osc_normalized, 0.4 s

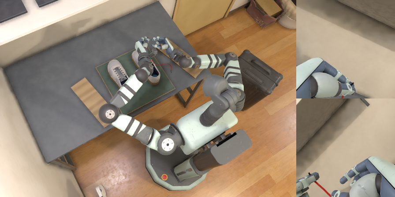R 558 -27 1085, 49 86 14, 87 -50 0, 8, tips 13 24 104, 13 54 105, 6 36 62, -8 34 56. L 568 5 1131, 43 -86 -27, -90 -44 -1, 0, tips 11 -38 105, 14 -45 106, 5 -38 55, -8 -36 48. Base. Camera -35 455 2260, 26 -23 -94, -52 -85 6

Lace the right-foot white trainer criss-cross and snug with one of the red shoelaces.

[0.007, 0.044, 0.003, 0.000, 0.000, 0.000, 0.81, 0.000, 0.000, 0.000, 0.000, 0.000, 0.000, 0.000, 0.000, 0.000, 0.000, 0.000, 0.000, -0.001, -0.002, 0.001, 0.000, 0.000, 0.000, 1.00, 0.000, 0.000, 0.000, 0.000, 0.000, 0.000, 0.000, 0.000, 0.000, 0.000, 0.000, 0.000, 0.000, 0.000, 0.000]
